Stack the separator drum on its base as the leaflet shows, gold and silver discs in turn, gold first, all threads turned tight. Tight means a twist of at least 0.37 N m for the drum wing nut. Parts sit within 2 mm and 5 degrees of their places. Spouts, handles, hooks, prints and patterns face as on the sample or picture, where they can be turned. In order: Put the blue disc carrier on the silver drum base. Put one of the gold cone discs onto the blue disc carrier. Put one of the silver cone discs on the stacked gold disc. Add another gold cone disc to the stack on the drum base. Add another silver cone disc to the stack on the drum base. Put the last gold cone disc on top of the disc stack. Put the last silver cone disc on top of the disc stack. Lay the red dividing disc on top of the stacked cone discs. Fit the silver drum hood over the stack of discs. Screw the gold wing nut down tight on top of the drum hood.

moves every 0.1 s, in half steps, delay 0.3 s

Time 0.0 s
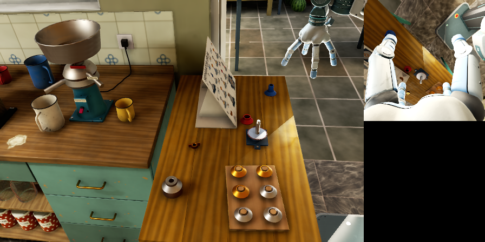C539 R611661530500600500488500401160t500407658i593500658m500593658r407500658e671614494

hold
B504500499
B515500496
B529500491
B542499487
B551499484
B557499484
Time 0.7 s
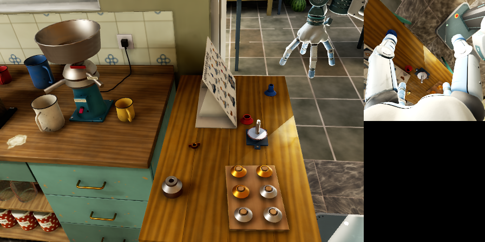C539 R608660531500600500487500401160t500407658i593500658m500593658r407500658e668614494

B559499485
B557499484
B550499486
B540500489
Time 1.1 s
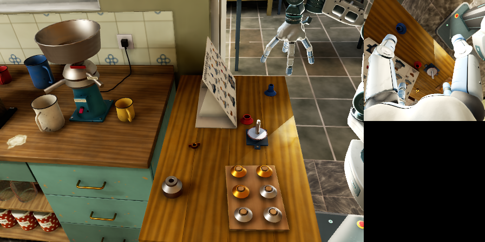C539 R589661539500600500482500402160t500407658i593500658m500593658r407500658e649614499

B528500493
B514500496
hold
hold
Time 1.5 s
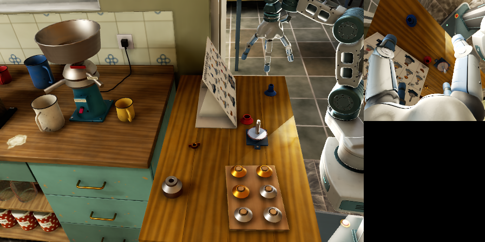C539 R572661547500600500478500402160t500407658i593500658m500593658r407500658e630614504

hold
hold
R506512507t500508500i492500500m500492500r508500500
R514526518t500512500i488500500m500488500r512500500
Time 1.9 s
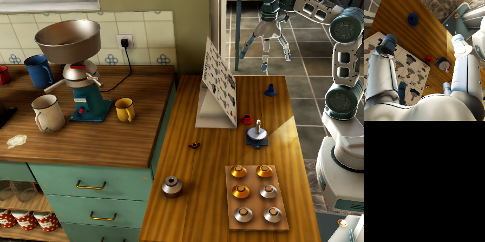C539 R571660547500600500478500402160t500407658i593500658m500593658r407500658e627614505

R522546528t500511500i489500500m500489500r511500500
R527562537t500511499i490500499m500490499r510500499
R532574544t500511500i489500500m500489500r511500500
R534578549t500511500i489500500m500489500r511500500
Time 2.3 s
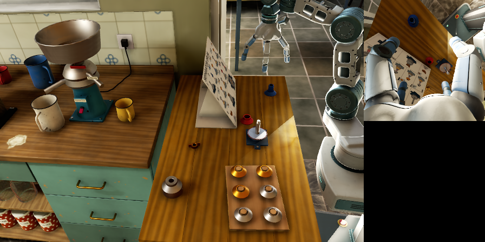C539 R573664550500600500478500402150t500416658i585500658m500585658r415500658e628614505

R536578550t500512500i489500500m500489500r512500500
R535578547t500511500i489500500m500489500r511500500
R535578547t500511500i489500500m500489500r511500500
R535578547t500512500i489500500m500489500r511500500
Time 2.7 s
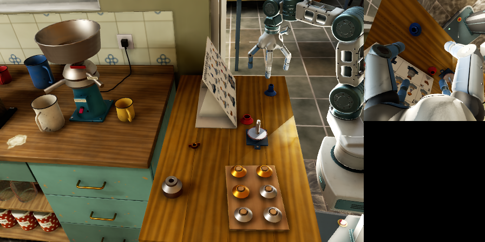C539 R580680559500600500478500402125t500429658i573500658m500573658r427500658e631615508

R534572549t500512500i489500500m500489500r511500500
R533564547t500512500i489500500m500489500r511500500
R527546537t500512500i488500500m500488500r512500500
R519530525t500505500i488500500m500488500r512500500
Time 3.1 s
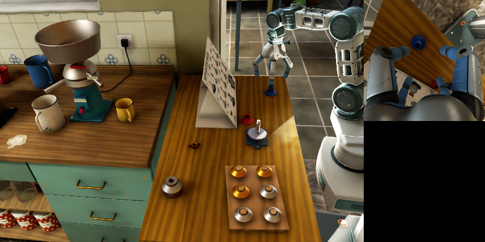C539 R587697569500600499478499402098t500443658i560500658m500560658r440500658e632617514

R511514514t500505500i495500500m500495500r505500500
Ri494500500m500494500r506500500
Rt500504499i495500499m500495499r505500499
Rt500509498i487500497m500487497r513500497
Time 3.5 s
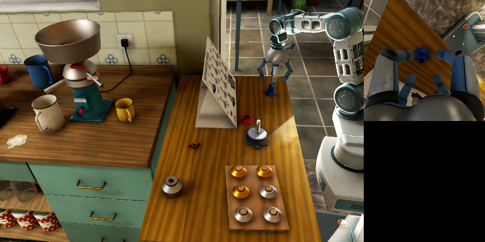C539 R593706577500600500478500402073t500455658i547500658m500547658r453500658e631619520

Rt500500499i498500500m500498500r501500500
Rt500498500
R497506501t500508501i492500501m500492501r508500501
R494516504t500510501i489500500m500489500r511500500
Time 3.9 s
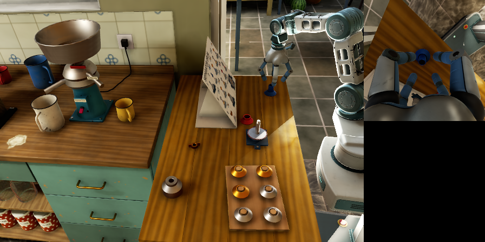C539 R593706577500600500478500402059t500462657i539500657m500539657r461500657e631619520

R491530505t500511501i488500500m500488500r512500500
R493542506t500501499i496500499m500496499r504500499
R496544505t500506498i491500497m500491497r509500497
R497536501t500503499i497500499m500497499r503500499
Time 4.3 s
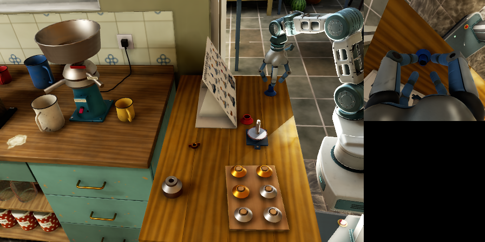C539 R592709578500600500478500402046t500468657i532500657m500532657r467500657e631620521

R498524499t500506499i493500498m500493498r507500498
R501512498t500506502i494500502m500494502r506500502
R502504501t500509501i492500502m500492502r508500502
Ri495500502m500495502r505500502
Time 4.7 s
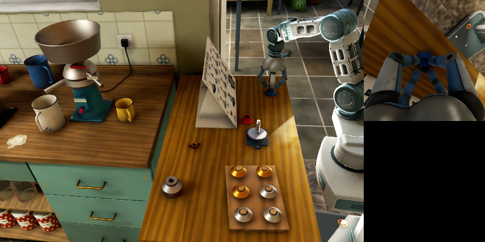C539 R591717578500600500478500402034t500473656i526500656m500525656r474500656e628622524

R500500500t500503498i496500498m500496498r504500498
Rt500505496i489500493m500489493r511500493
R500494500t500508494i484500490m500484490r516500490
R500476500i486500491m500486491r515500491
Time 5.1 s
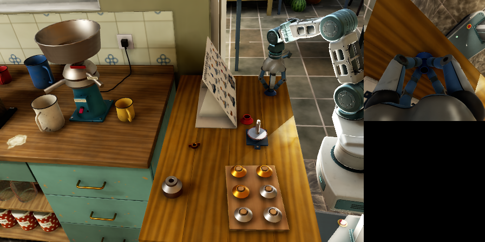C539 R591718578500600500478500402022t500479658i521500658m500521658r479500658e628622524

R495456491i487500493m500487493r514500493e511494485
R491442476
R483442452
R470458427
